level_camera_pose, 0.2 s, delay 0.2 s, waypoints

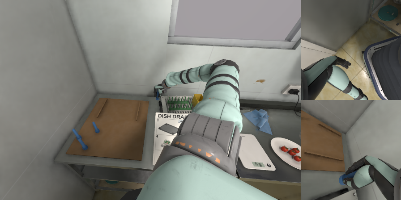R 63 534 650, -1 100 -1, -71 0 70, 9, tips 13 28 104, 18 48 106, 3 50 105. L -215 962 -278, 69 73 4, 73 -68 -11, 81, tips 13 10 103, 18 -89 104, 3 -90 105. Base. Head -58 41. Camera 1499, 2 66 75, 100 -2 0
R516634413499600499429500570009t500500500i500500500m500500500 L446740181569573504573432489081t500500500i500500500m500500500 B500500500 E500500

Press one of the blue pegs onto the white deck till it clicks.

R531634425499600500453500588000t501513496i499491497m501495498 L446740181569572505572432489081 B501500501 E501500
